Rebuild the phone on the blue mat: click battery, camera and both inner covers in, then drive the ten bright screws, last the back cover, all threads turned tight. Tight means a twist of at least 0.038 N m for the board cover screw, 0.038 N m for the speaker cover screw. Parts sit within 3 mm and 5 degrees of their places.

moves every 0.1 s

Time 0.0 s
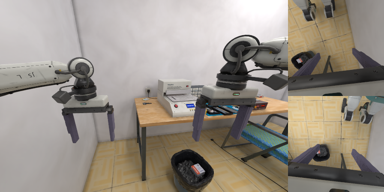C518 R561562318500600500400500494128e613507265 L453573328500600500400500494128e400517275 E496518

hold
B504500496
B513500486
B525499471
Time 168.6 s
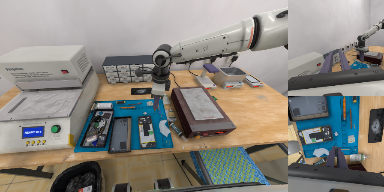C546 R516605329500600500518500598009e580510299 L410535300561499579579500439024e382514176 E495546

R499493500
R500495500
R500497500
hold
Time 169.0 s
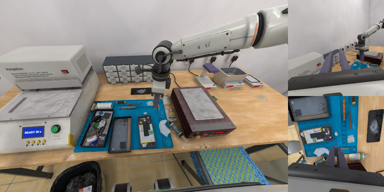C546 R516602329500600500518500598009e580509299 L410535300561499579579500439024e382514176 E495546

hold
R500505500
R500509500
R500507500
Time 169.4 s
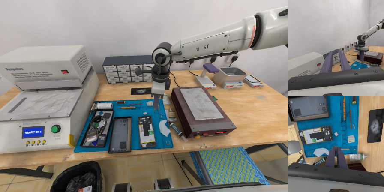C546 R516604329500600500518500598009e580510299 L410535300561499579579500439024e382514176 E495546

R500504500
hold
R500501500
hold
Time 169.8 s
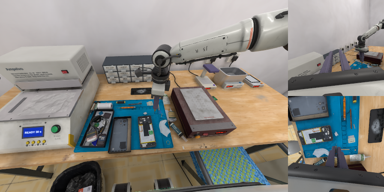C546 R516605329500600500518500598009e580511300 L410535300561499579579500439024e382514176 E495546

hold
R500497500
R500493500
R500492500
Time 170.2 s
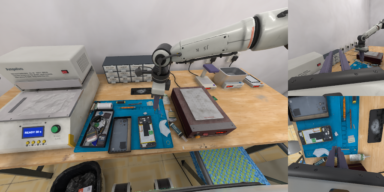C546 R516605329500600500518500598009e580510299 L410535300561499579579500439024e382514176 E495546

R500494500
hold
hold
hold
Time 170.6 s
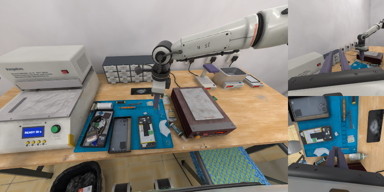C546 R516603329500600500518500598009e580509299 L410535300561499579579500439024e382514176 E495546

R499493497500485500500e499495498
R497486494500468500500e501496498
R495489491500456500500e502502500
R494497489500448500500e502506502
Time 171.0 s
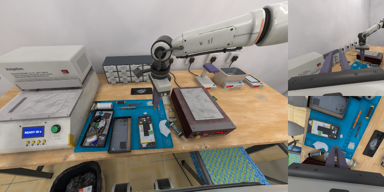C546 R515598326500600500477500597009e581509299 L410535300561499579579500439024e382514176 E495546

R494500489500445500500
R494500489500444500500
R493500489500444500500
R493500489500444499500e498506503
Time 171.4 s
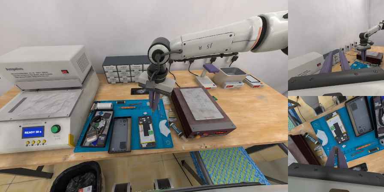C546 R512598321500600500411500546009e582513300 L410535300561499579579500439024e382514176 E495546

R493501488500444500500e498506503
R494500488500445500500e499507503
R495501490500453500500e499505502
R496503493500463500500
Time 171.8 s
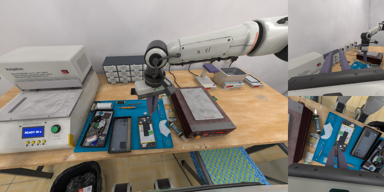C546 R509599316500600500407500462009e581515301 L410535300561499579579500439024e382514176 E495546

R497504496500479500500
R499505498
hold
hold
